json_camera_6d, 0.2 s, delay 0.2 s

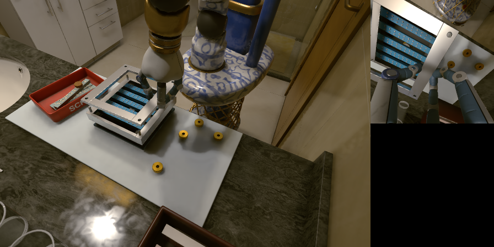R -59 -54 509, -14 63 77, 86 46 -23, 13, tips 0 -31 146, 7 4 142, -2 4 144. Camera 481, 4 -64 -77
{"arm": {"position": [-0.059, -0.054, 0.509], "rotation": [0.496, -0.625, 0.602, 0.857, 0.462, -0.227], "gripper": 0.013, "thumb": [0.000, -0.031, 0.146], "index": [0.007, 0.004, 0.142], "middle": [-0.002, 0.004, 0.144]}}

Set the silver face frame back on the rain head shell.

{"arm": {"position": [-0.064, -0.045, 0.519], "rotation": [0.507, -0.617, 0.602, 0.848, 0.482, -0.219], "gripper": 0.036, "thumb": [0.000, 0.008, 0.123], "index": [-0.027, -0.016, 0.105], "middle": [0.034, -0.019, 0.099]}}
